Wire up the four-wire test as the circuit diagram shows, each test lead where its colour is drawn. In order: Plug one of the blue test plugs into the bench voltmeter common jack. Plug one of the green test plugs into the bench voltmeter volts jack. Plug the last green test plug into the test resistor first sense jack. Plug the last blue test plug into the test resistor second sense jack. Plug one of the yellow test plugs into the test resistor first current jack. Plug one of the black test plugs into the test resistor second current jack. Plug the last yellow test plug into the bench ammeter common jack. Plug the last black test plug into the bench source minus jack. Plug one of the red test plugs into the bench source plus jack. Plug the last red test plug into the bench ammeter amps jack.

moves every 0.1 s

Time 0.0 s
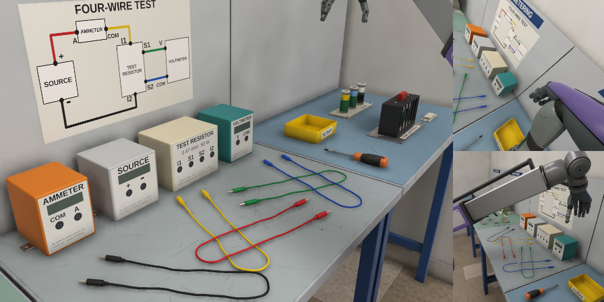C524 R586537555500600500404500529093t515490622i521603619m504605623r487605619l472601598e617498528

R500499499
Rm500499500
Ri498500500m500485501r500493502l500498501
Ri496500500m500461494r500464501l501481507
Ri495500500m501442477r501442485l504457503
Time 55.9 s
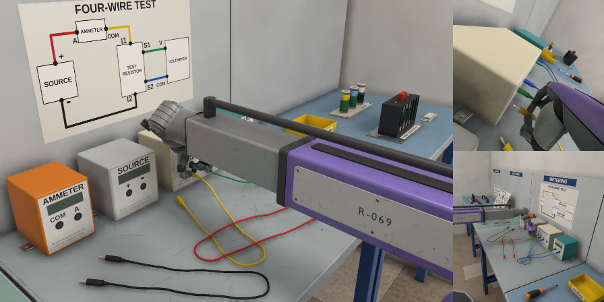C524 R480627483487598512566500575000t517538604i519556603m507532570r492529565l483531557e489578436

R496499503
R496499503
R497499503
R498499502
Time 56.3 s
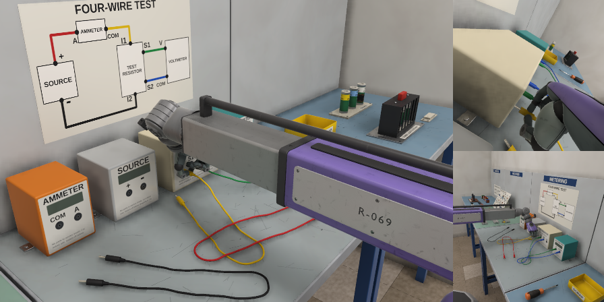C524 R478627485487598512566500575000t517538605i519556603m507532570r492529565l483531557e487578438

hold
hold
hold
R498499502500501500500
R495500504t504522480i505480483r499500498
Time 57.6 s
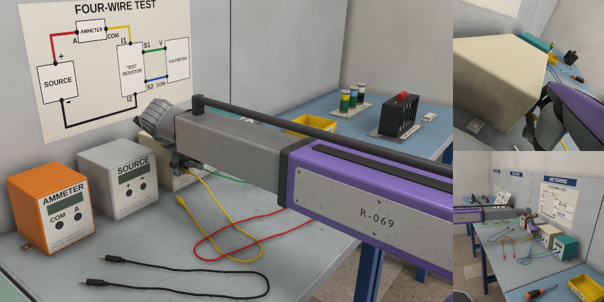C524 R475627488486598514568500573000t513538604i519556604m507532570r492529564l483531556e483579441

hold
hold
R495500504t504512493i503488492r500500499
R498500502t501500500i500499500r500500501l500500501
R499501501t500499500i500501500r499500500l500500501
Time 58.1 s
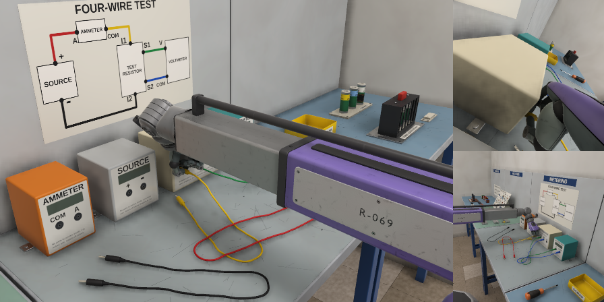C524 R475627488485598514568500573000t512538605i519557604m507532570r492529565l483531556e483578441

R500501500r500500499l501500500
Rt501499499i500501500r500500499l500500499
Rt501498499
Rt500495500i499505501m500500501r500500501l500500501
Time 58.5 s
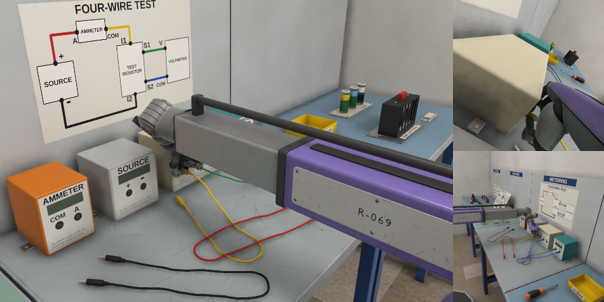C524 R474627488486598514568500573000t513536604i519559604m507532570r492529564l482531556e483578441

R501500499t502490500i499509502m500500503r500501506l500499505
R501500499t503489500i498513501m500502511l500500509
Rt504494500i499507500m500501507l500501510
Rt503499500m500503509r499502507l500502506
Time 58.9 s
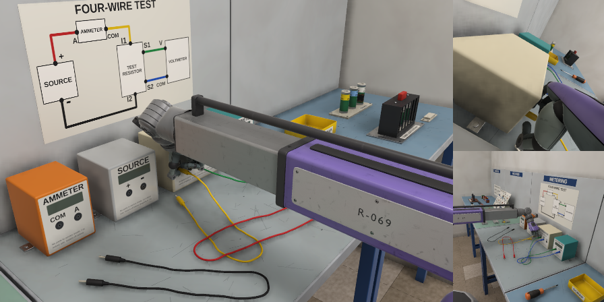C524 R474627488486598513568500574011t515525604i517570605m507533578r492529570l482531563e483579441

R503495498t502499500i500501500m499503508r499502507l500501503
R507488494t500496500i499504500r499500505l500501502
R507481484500499500500r500501503l500501505
R501478469499496500500i500502500m500500502
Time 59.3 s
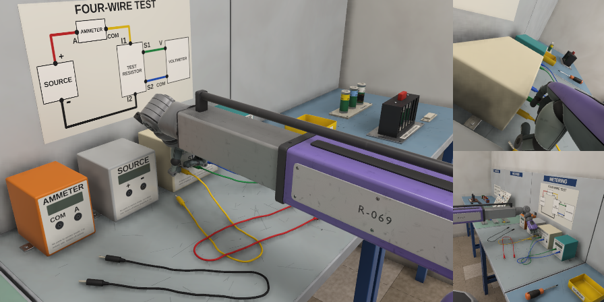C524 R476622484486598513567500574017t517523604i517574605m506536586r491531577l482532569e485575438

R493480454499492500500m500500501
R485488444499489500500
R480494440499487500500
R477497438499486500500
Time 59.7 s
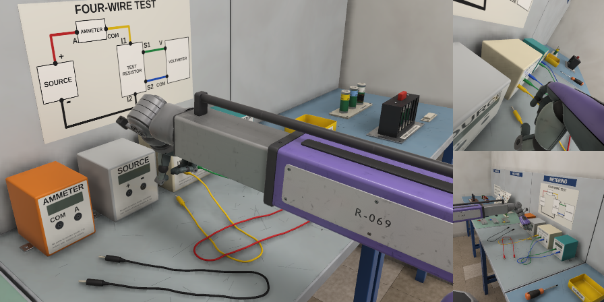C524 R469618462484598510555501584017t517522604i517574605m506536586r491532578l482533570e485571419

R478498438498486500500
R478499438498486500500
R478501438498486500500
R478504439498486500500
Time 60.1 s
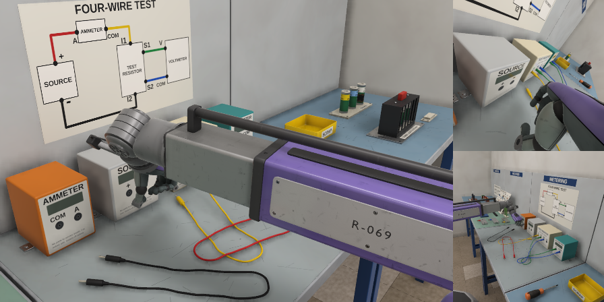C524 R460618438483598505538502592017t517522604i517574605m506536586r491532578l482533570e483570398

R478509441498487500500
R480516446499488500500
R484521456499491500500
R490521471
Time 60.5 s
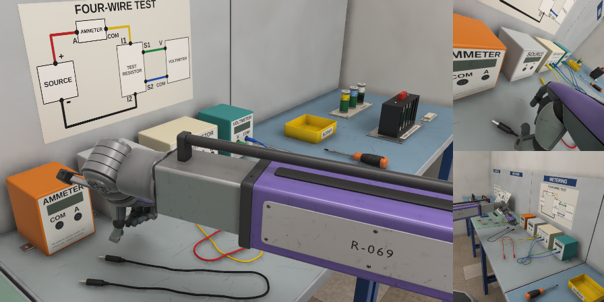C524 R452624419483599502525502597017t517522604i517574605m506536586r491532578l482533570e480575381

R495516484
R498508494
hold
hold
hold
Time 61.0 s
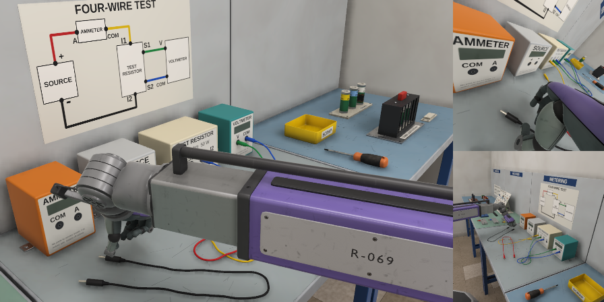C524 R450628415483599501524503597017t517522604i517574605m506536586r491532578l482533570e479578377

hold
hold
R501499501
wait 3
R498505501500499500500t501503500i500497500
R495511502500498500500t501505500i500495500
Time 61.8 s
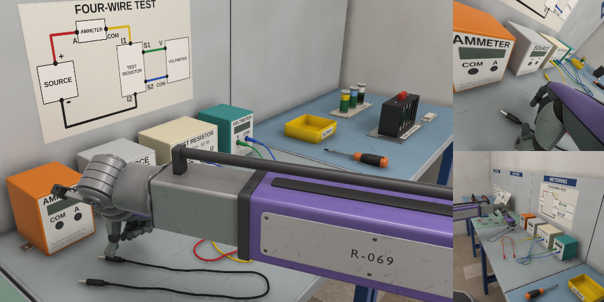C524 R450630416483599501523503597016t517523604i517572605m506536586r491532578l482533570e479579378

R492519502500496500500i500495500
R491523502500495500500i500495500
R494521501t500502500i501495500
R497516501i501495499
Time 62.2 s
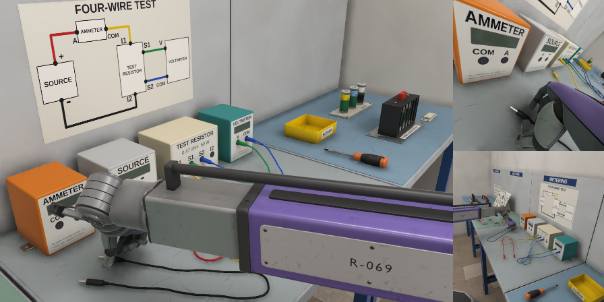C524 R447638416483599500519503598008t517528604i518566606m506536586r491532578l482533570e477586379

R500512500t500502500i501495499
R501509500t500503500i500495499
R501504500t500504500i500495499
Ri500495499
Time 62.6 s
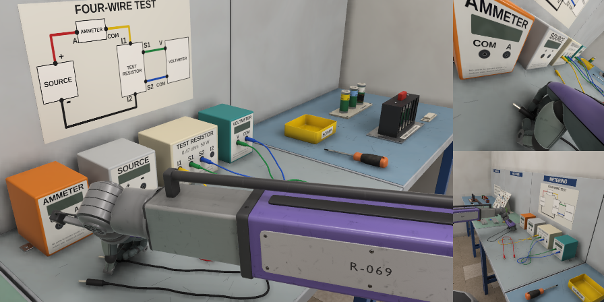C524 R447641416483599500519503598002t517531604i519561604m506536586r491532578l482533570e477589379

R501501500t500504499
Rt500504500i501495499
Rt500504500i501496499
Ri500501500
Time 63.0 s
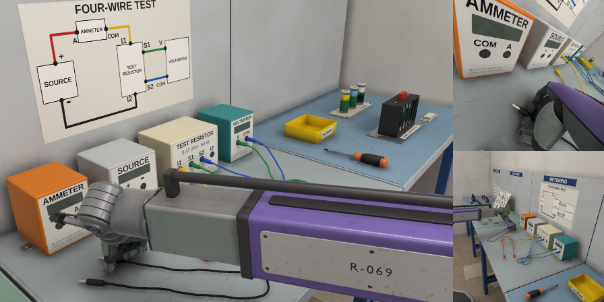C524 R447641416483599500519503598000t518533604i519557604m506536586r491532578l482533570e477589379

Rt501509495i502493495m500499498r500499498l501499499
Rt502517489i503484488m501498496r500499496l501499496
Rt503522485i505479482l502499496
Rm500498496r500499496l502499496
